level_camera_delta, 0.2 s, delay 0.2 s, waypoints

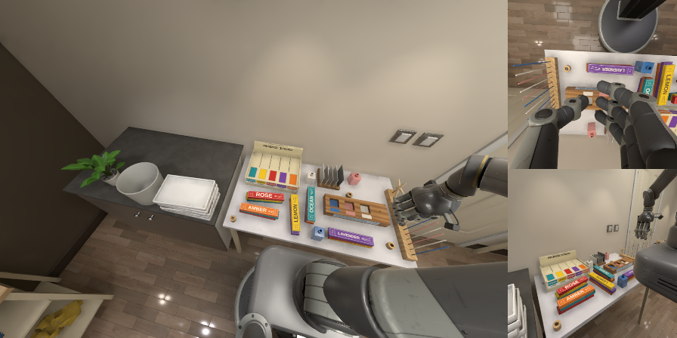R 583 623 251, 0 100 0, -97 0 22, 11, tips 0 -18 176, 30 16 178, 0 16 178, -30 16 178. Base. Camera 950, 0 79 61, 100 0 0

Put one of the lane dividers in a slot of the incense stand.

R502500508500500500501t500500500i500500500m500500500r500500500 B500500500
